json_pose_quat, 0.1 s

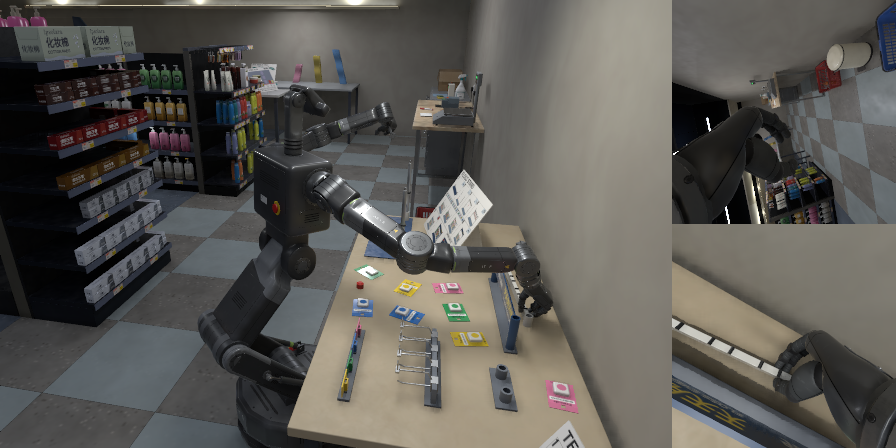R 430 -703 27, 0 35 -94, 73 -64 -24, 12, tips 14 31 124, 23 58 125, 6 58 126, -10 43 56, -22 42 51. L 683 348 353, 2 80 -60, -100 0 -3, 34, tips 15 -22 124, 24 -71 125, 7 -71 126, -10 -40 66, -22 -39 59. Base. Camera -722 -1359 827, 51 76 -40, 83 -55 1
{"right": {"position": [0.430, -0.703, 0.027], "rotation": [0.162, -0.903, -0.393, -0.071], "gripper": 0.012, "thumb": [0.014, 0.031, 0.124], "index": [0.023, 0.058, 0.125], "middle": [0.006, 0.058, 0.126], "ring": [-0.010, 0.043, 0.056], "little": [-0.022, 0.042, 0.051]}, "left": {"position": [0.683, 0.348, 0.353], "rotation": [0.328, -0.635, 0.629, 0.307], "gripper": 0.034, "thumb": [0.015, -0.022, 0.124], "index": [0.024, -0.071, 0.125], "middle": [0.007, -0.071, 0.126], "ring": [-0.010, -0.040, 0.066], "little": [-0.022, -0.039, 0.059]}, "base": [0.000, 0.000, 0.000]}

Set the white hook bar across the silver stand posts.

{"right": {"position": [0.430, -0.703, 0.028], "gripper": 0.018, "thumb": [0.014, 0.026, 0.124], "index": [0.023, 0.064, 0.125], "middle": [0.006, 0.064, 0.125], "ring": [-0.010, 0.042, 0.057], "little": [-0.021, 0.041, 0.051]}, "left": {"rotation": [0.328, -0.635, 0.628, 0.306], "little": [-0.021, -0.039, 0.059]}}
